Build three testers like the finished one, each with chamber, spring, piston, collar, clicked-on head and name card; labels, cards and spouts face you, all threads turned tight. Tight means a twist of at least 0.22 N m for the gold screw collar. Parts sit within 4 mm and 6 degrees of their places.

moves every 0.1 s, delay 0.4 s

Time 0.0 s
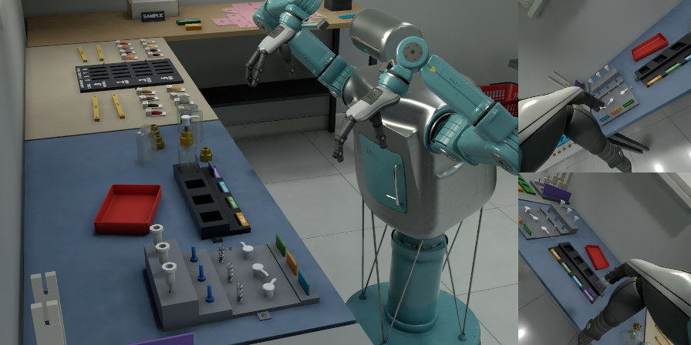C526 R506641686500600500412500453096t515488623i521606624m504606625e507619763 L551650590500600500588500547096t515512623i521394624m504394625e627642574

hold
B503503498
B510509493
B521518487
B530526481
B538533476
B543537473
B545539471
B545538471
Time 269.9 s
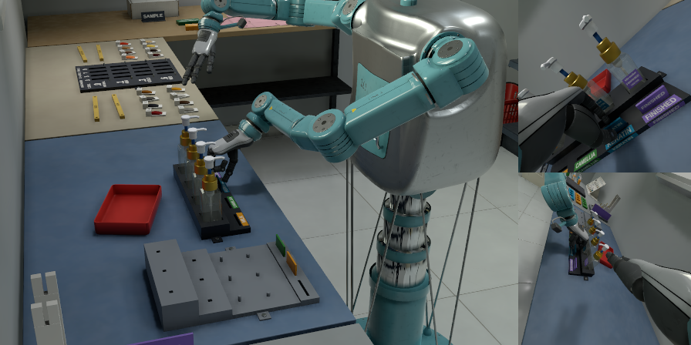C526 R459656731500600499460499408029t556604575i526643597m504653602e530619782 L471699657486599495592515537006t515469625i516438625m507457573e538649606

L524496454e512504450
L523497453e514500450
L522498453e518499452
L522498452e522498453
L522499452e525496454
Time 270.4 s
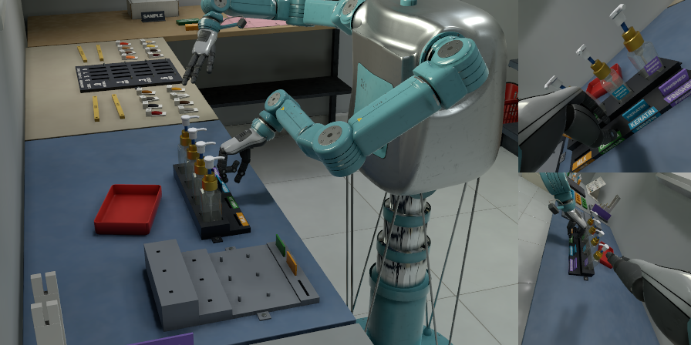C526 R459656731500600499460499408029t556604575i526643597m504653602e530619782 L481694643486599495592515536006t515469625i516438625m507457574e540650590

L521499452e527493456
L521499453e530491457
L520500452e534488459
L520501452e537486461
L520501452e539484464
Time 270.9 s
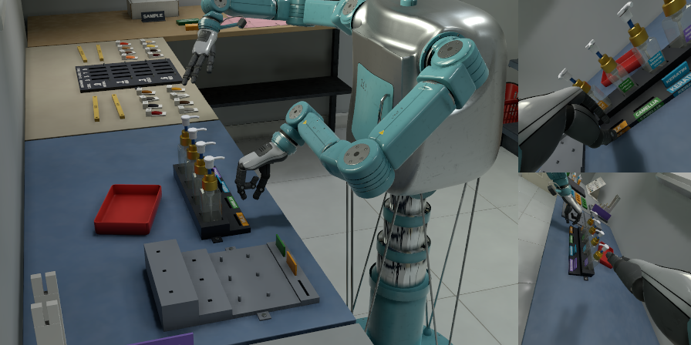C526 R459656731500600499460499408029t556604575i526643597m504653602e530619782 L493693618486599495592515536006t515469625i516438625m507456574e550649564

L520503453e541483467
L518505455e540483473
L513510467
L508514481500501500500
L503516491
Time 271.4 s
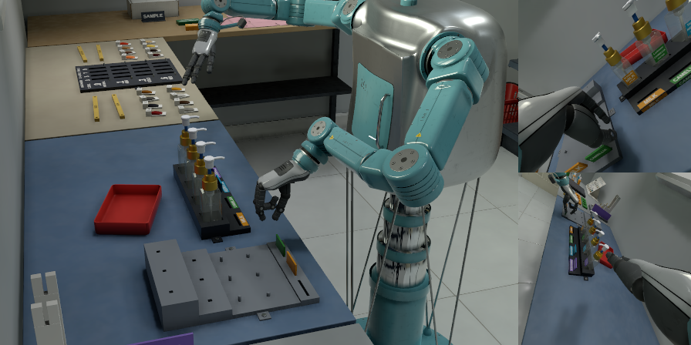C526 R459656731500600499460499408029t556604575i526643597m504653602e530619782 L504693592487599495592514536006t515469625i516438625m507456574e569643543

L501514497
L500509500
hold
hold
hold
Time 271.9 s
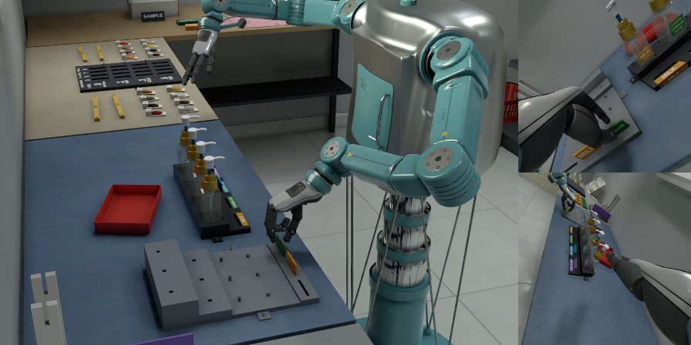C526 R459656731500600499460499408029t556604575i526643597m504653602e530619782 L509699580487599495592514535006t515469625i516438625m507456574e583638535

Lt500494500i500504501
hold
Lt500494500i500506500
Lt500494500i501508500
Lt500495500i501507500
Lt500498499i501504499
L500500500t501494497i501507497m500500499
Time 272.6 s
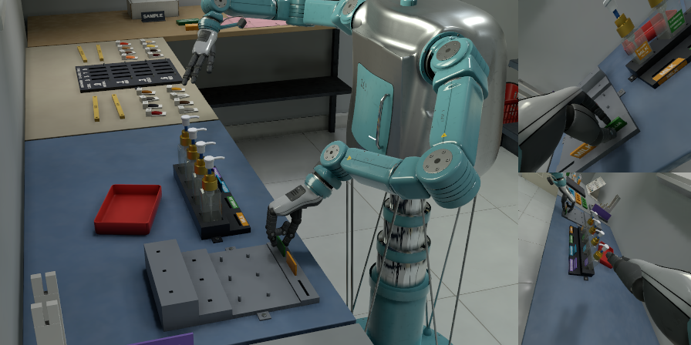C526 R459656731500600499460499408029t556604575i526643597m504653602e530619782 L509700580487599495592514535001t515465625i516440626m507456574e583639535

L500500500t502488495i502510495m500500497
Lt502483494i502509495
Li502510495m500500497
L500496500t501485495i502513495m500500497
L500490500m500500497
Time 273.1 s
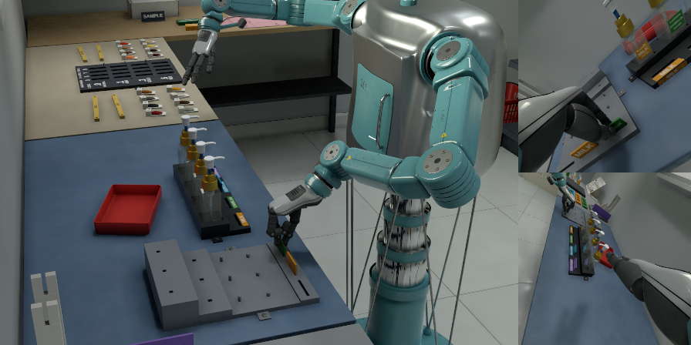C526 R459656731500600499460499408029t556604575i526643597m504653602e530619782 L509700580486599495592514535000t515463625i517448626m507456574e583639535

L496486508
L490485520m500500497
L484488533e467509517
L480492541m500500497e459512525
L478495545e457514531
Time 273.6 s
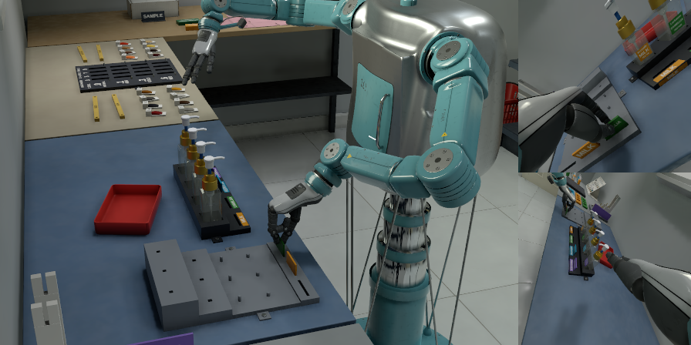C526 R459656731500600499460499408029t556604575i526643597m504653602e530619782 L509698580487599495592514535000t515459624i517446626m507456569e583638535

L477497546m500500497e460514535
L477499545e463513538
L476500545e466510540
L476501545t502487496m500499499e468508541
L476501545e471506543
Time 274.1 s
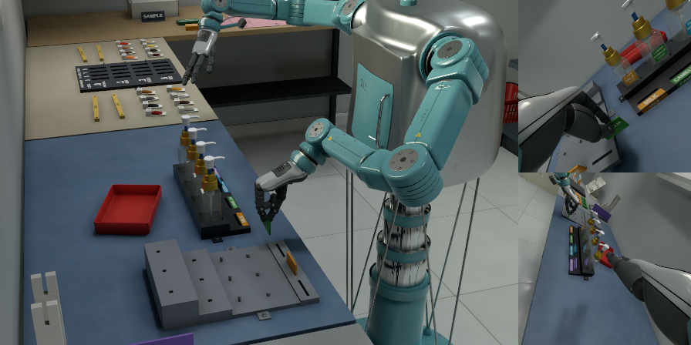C526 R459656731500600499460499408029t556604575i526643597m504653602e530619782 L500693597487599495592514536000t515459624i517446626m507456565e566643545

L476503543e475504543
L475505541e479502543
L478507533
L483507521
L489505509
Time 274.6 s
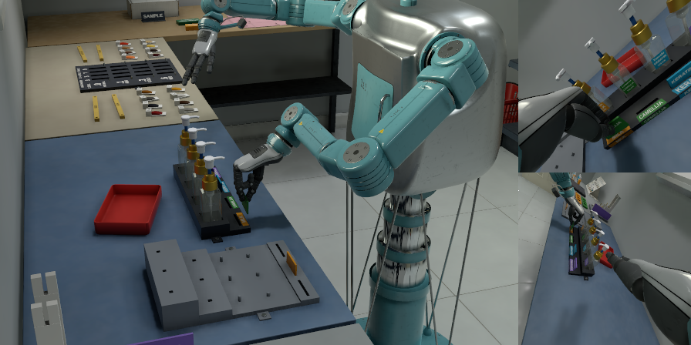C526 R459656731500600499460500408029t556604575i526643597m504653602e530619782 L488693621487599495592514536000t515459624i517446626m507455563e548649566

hold
L499501500
hold
hold
hold
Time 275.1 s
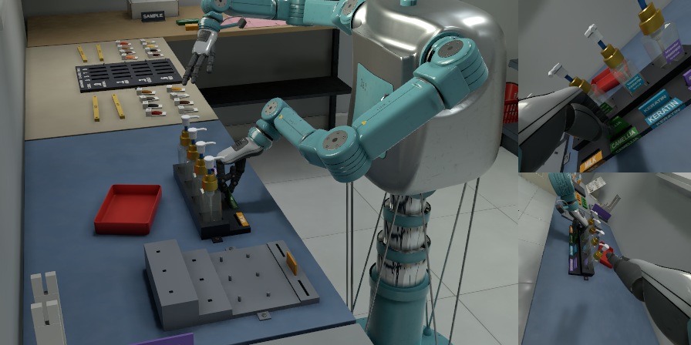C526 R459656731500600499460499408029t556604575i526643597m504653602e530619782 L477696636487599495592514536000t515459624i517446626m507455562e541649582

L502501500500498499500
L502502500499496499500
L501503500
L500503500
L500504500
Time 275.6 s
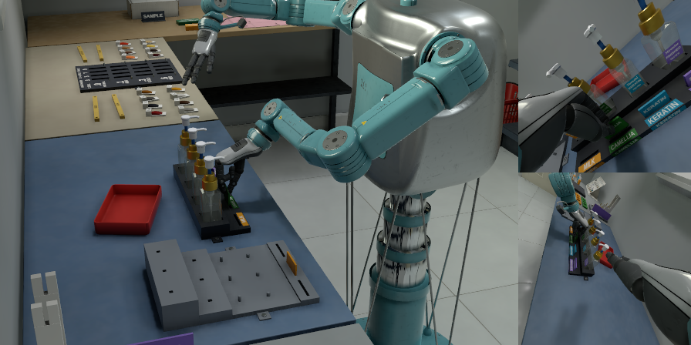C526 R459656731500600499460499408029t556604575i526643597m504653602e530619782 L477696636487599495592514536000t515459624i517446626m507455562e541649582

L500505500
L501506500
L500506500
L500504500t503487495
hold
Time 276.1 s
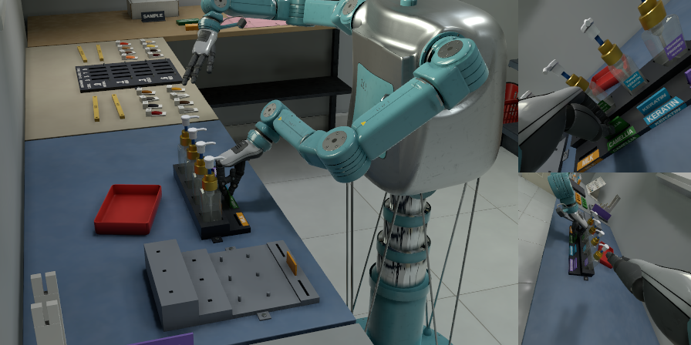C526 R459656731500600499460499408029t556604575i526643597m504653602e530619782 L478698636488599494591514539000t515459624i517446626m507455562e541650584

hold
L500501500t502490496i501511496
Lt500497499i500504499
Lt500501500i500499500
Lt500501500
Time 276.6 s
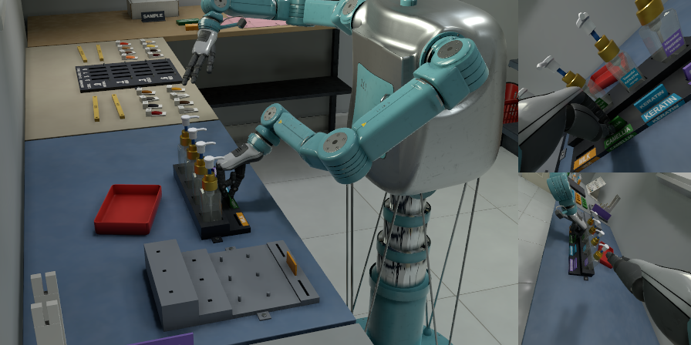C526 R459656731500600499460499408029t556604575i526643597m504653602e530619782 L478700636488599494591514539000t516459624i517446626m507455562e542651584

Lt500501500i500498500
Lt500502500i500498500
Lt501506500i500494500m500500502
Lt500506500i499494500
Li499496500m500501507
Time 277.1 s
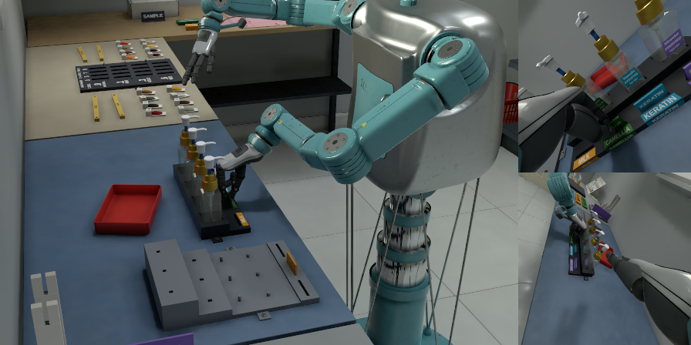C526 R459656731500600499460499408029t556604575i526643597m504653602e530619782 L478700636488599494591514538000t515462625i517444626m507455562e542651584

Lm500501504
L500499500m500501507
L500493500m500500505
L501487498i500500499m499500505
L509486489
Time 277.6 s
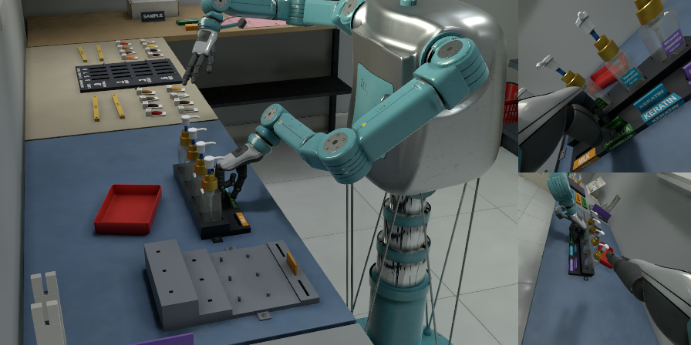C526 R459656731500600499460499408029t556604575i526643597m504653602e530619782 L478700636488599494591514539005t515468625i516438626m507456567e542651584

L518488479m500500501e507496473
L524492466e514496461
L526495456e521496454
L526497451500501499500e527495451
L525497450e531492452
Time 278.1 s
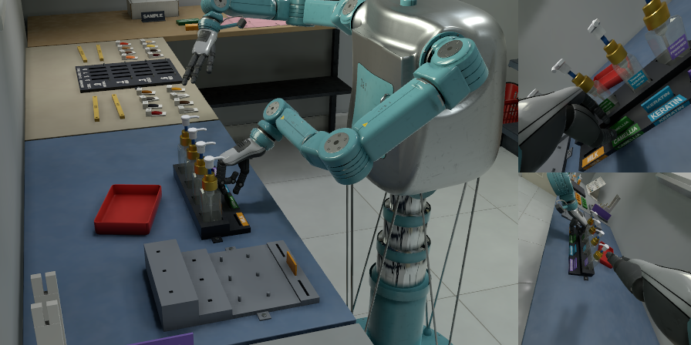C526 R459656731500600499460499408029t556604575i526643597m504653602e530619782 L480696633487599494591514538005t515468625i516438625m506457574e542650581

L524497450500501500500e535490454
L523498450e538487457
L522498449e541484460
L522499449e543481463
L522500449500501500500e546479466
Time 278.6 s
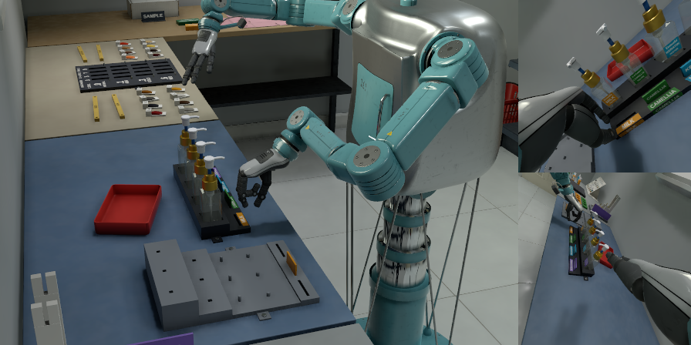C526 R459656731500600499460499408029t556604575i526643597m504653602e530619782 L494693609487599494592514537005t515468625i516438625m506457574e554647558

L522501449e548476470
L522502449
L521505452
L516510462
L510514475
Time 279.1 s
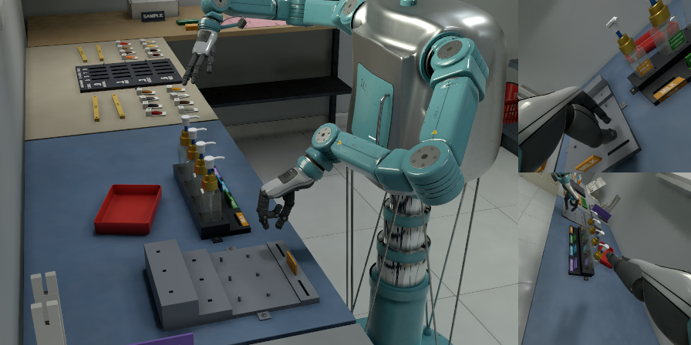C526 R459656731500600499460499408029t556604575i526643597m504653602e530619782 L506692582487599494592514536005t515468625i516438625m506457574e577639537

L504516488
L501515496
L500509500
hold
hold
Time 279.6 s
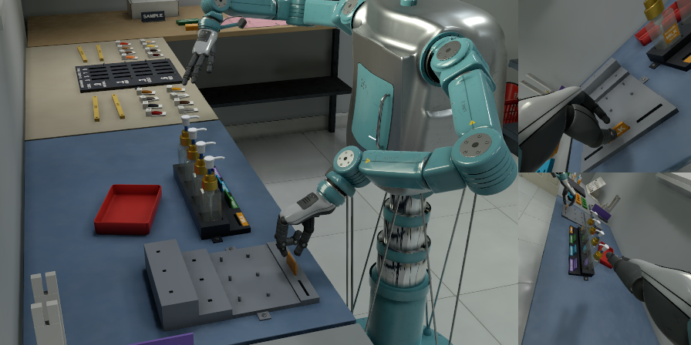C526 R459656731500600499460499408029t556604575i526643597m504653602e530619782 L514697562487599495592514536005t515468625i516438625m506457574e596629529

hold
Lt500495500i500503501
L499501500
Lt500495500i500505500
Lt500495500i501507500
Lt500495500i501507500
Lt500495500i501506499
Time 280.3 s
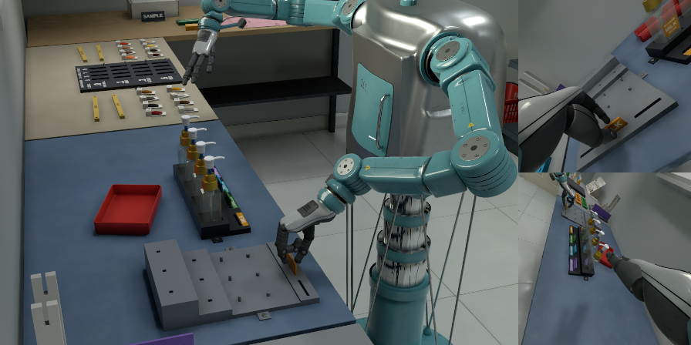C526 R459656731500600499460499408029t556604575i526643597m504653602e530619782 L514700562487599494592514536004t515467625i516438625m506457574e596631529

L500496501t500497499i500506498
L500489501t501491496i501509496m500500498
L495484509t501486494i502513494m500500497
L488485525m500500497
L481488539i502513495m500500497e464514510
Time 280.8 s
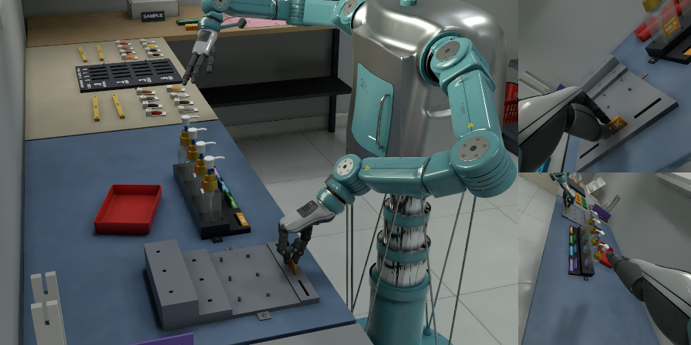C526 R459656731500600499460499408029t556604575i526643597m504653602e530619782 L514700562487599494592514536000t515461625i516445626m506457574e596631529

L476492546m500500497e455518516
L474496549m500500497e452521522
L474499550e452522528
L474500550t502487495m500500497e453519532
L473501549
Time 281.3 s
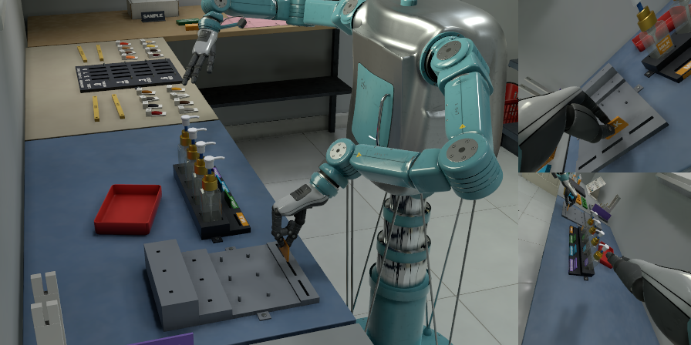C526 R459656731500600499460499408029t556604575i526643597m504653602e530619782 L509694571487599494592514536000t515460624i516446625m507456570e589633531

L473503548501501500500m500500497
L472504546
L475506537m500499498e471508535
L480507524e481504525
L488506512e490502514
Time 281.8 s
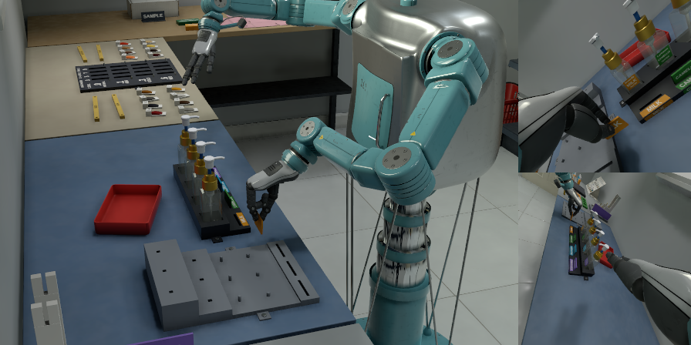C526 R459656731500600499460499408029t556604575i526643597m504653602e530619782 L495693598487599494592514536000t515460624i516446625m507456566e563643547

L496503504
L499501501
hold
hold
L501502499500499499500
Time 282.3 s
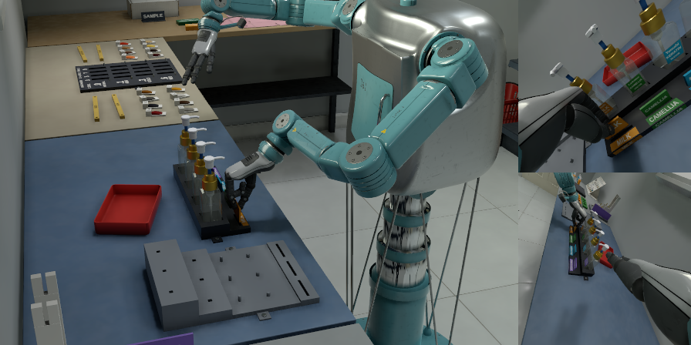C526 R459656731500600499460499408029t556604575i526643597m504653602e530619782 L484696614487599495592514536000t515460624i516446625m507455564e551648562

L501503499500498499500
L501504499500498499500
L500504499
L500504500
L500504500
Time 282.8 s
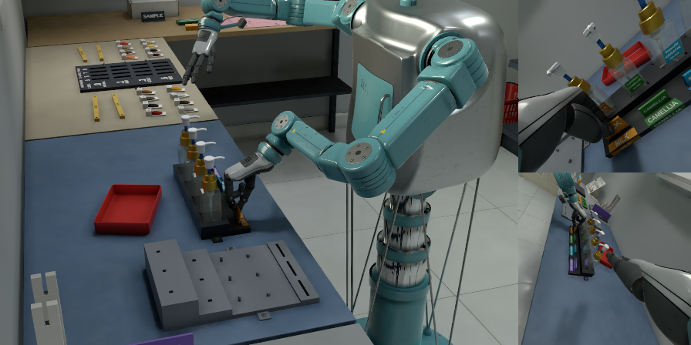C526 R459656731500600499460499408029t556604575i526643597m504653602e530619782 L484697614488599495592513536000t515460624i516446625m507455564e550648562

L500506500
L500507500
hold
hold
L501503497
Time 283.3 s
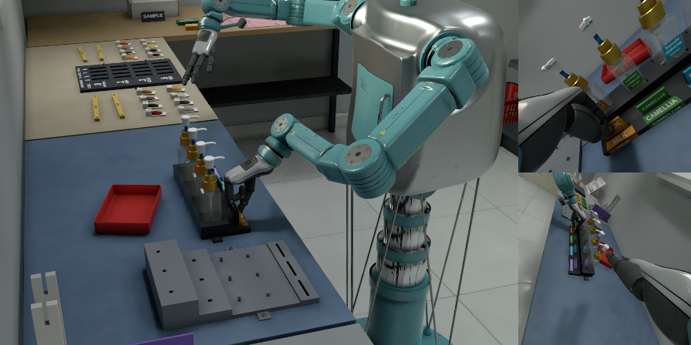C526 R459656731500600499460499408029t556604575i526643597m504653602e530619782 L484699614488599495592513537000t515460624i516446625m507455564e551649563

hold
hold
L500499498
L500495499
L500493500
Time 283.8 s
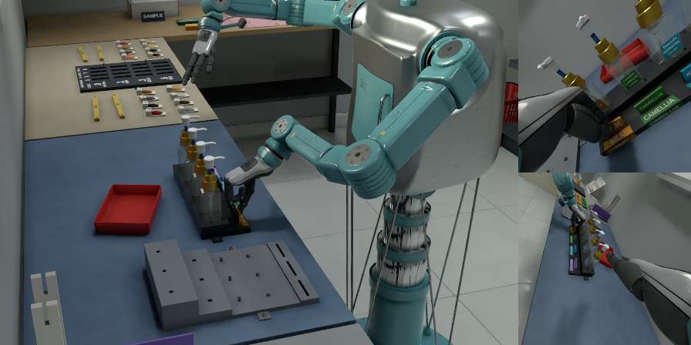C526 R459656731500600499460499408029t556604575i526643597m504653602e530619782 L484700615488599495592513537000t516460624i516446625m507455564e551649564

L500492501
L500494501
hold
hold
hold
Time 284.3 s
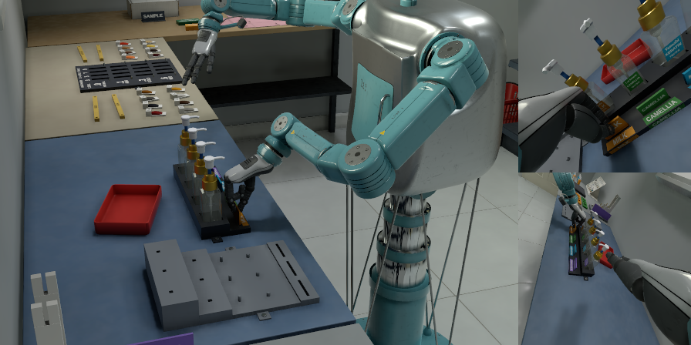C526 R459656731500600499460499408029t556604575i526643597m504653602e530619782 L484698615489599495592513538000t515460624i516446625m507455564e550649563

L500501499500501500500
L500502498500501501500
L501503498
L501503499
L500504500
L500505500
